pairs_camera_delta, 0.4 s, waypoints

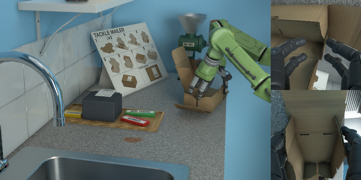R 323 -8 1667, -15 99 4, 89 15 -43, 100, tips 19 -60 149, 18 56 151, -18 67 149, -18 -67 149. L 243 3 1504, -20 70 68, -54 50 -67, 37, tips 19 26 146, 18 -26 147, -18 -26 147, -18 26 147. Base. Camera 532, 1 -95 -30

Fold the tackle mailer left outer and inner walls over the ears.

R: position x=+1 y=+0 z=-1 rotation rx=+0.1 ry=+0.0 rz=+0.1 grip=+23 thumb thumb_x=+0 thumb_y=-9 thumb_z=-2 index index_x=+0 index_y=+14 index_z=-5 middle middle_x=+0 middle_y=+12 middle_z=-4 ring ring_x=+0 ring_y=-13 ring_z=-5 | L: position x=-5 y=+7 z=+5 rotation rx=+3.4 ry=-15.6 rz=+26.3 grip=-11 thumb thumb_x=+0 thumb_y=-6 thumb_z=+1 index index_x=+0 index_y=+6 index_z=+0 middle middle_x=+0 middle_y=+7 middle_z=+0 ring ring_x=+0 ring_y=-7 ring_z=+0 | base forward=+0 left=+0 turn_left=+0.0
